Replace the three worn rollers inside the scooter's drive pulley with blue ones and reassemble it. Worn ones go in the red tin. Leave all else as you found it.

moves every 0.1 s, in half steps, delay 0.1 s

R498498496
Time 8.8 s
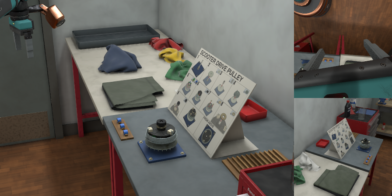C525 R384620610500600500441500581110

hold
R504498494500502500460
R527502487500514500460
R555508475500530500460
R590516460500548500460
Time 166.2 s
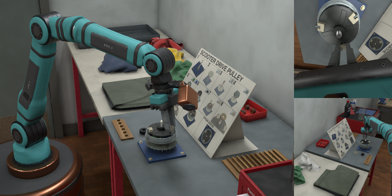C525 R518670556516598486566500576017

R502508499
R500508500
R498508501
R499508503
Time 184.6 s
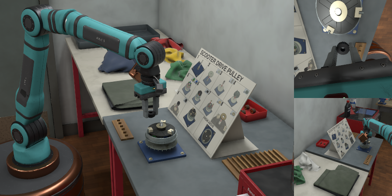C525 R502669578500600501417501444033

R537472424497494499500
R524498453
R510514478
R502516495
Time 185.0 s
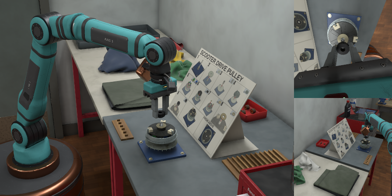C525 R510663563500600500419500441033

hold
hold
hold
R499504503
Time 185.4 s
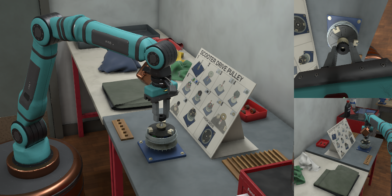C525 R510665562500600500419500441033

R499508503
R499514503
R499514503
R499512503
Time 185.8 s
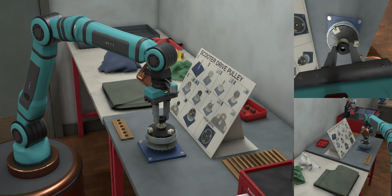C525 R510667562500600500419500441033

R499508503
R499504503
hold
hold
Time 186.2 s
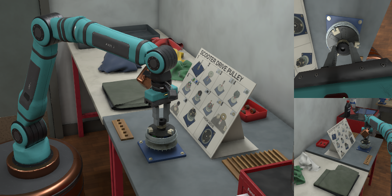C525 R510669562500600500419500441033

R499498503500544500500
R499498503500588500500
R499500503500624500500
R497500503500632500500
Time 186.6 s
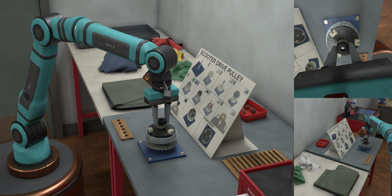C525 R510669562500600500405500468033

R497500503500634500500
R496500502500634500500
R496500502500634500500
R496500502500634500500
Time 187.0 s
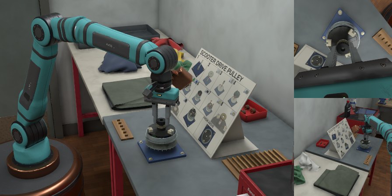C525 R511669562500600500411500546033

R497500503500634500500
R497500503500634500500
R495500504500634500500
R495500504500632500500
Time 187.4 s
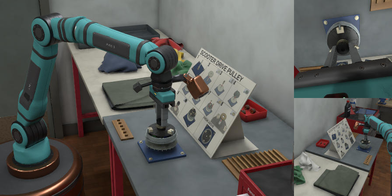C525 R511669562500600500471500596033

R495500504500632500500
R495500504500634500500
R495500504500634500500
R495500504501634502500
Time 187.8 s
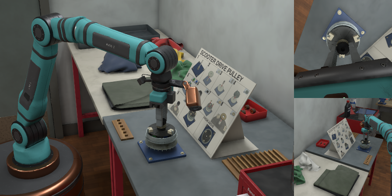C525 R511669562500600500549500587033

R495500504501634502500
R496500506501634502500
R496500506500634500500
R496498506500634500500
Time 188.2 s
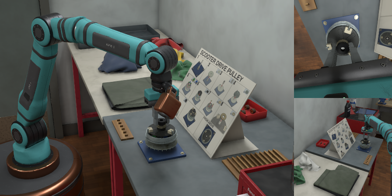C525 R510669562500600500597500526033

R496498506502634499500
R496498506502634499500
R496498506502634499500
R498500505502634499500
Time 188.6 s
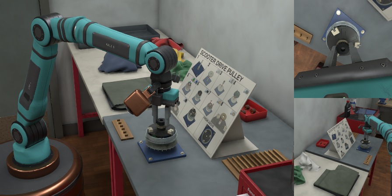C525 R510669562500600500586500448033

R498500505502632499500
R498498505502632499500
R498498505502634499500
R498498505502634499500
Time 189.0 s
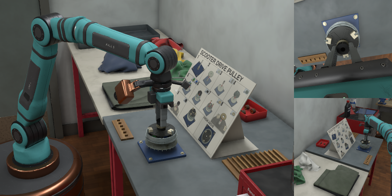C525 R510669562500600500523500403033

R498498505502614499500
R500498504502572499500
hold
hold
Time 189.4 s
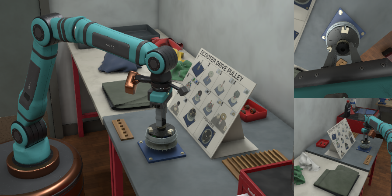C525 R510669562500600500463500407033

hold
hold
R499500503500498500510
R499500503500498500508
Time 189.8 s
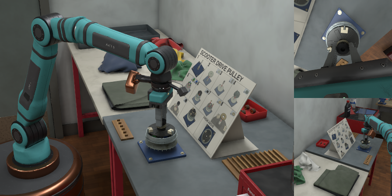C525 R510669562500600500462500408034

R499498503
hold
R497496503502480499500
R497496503500438500500
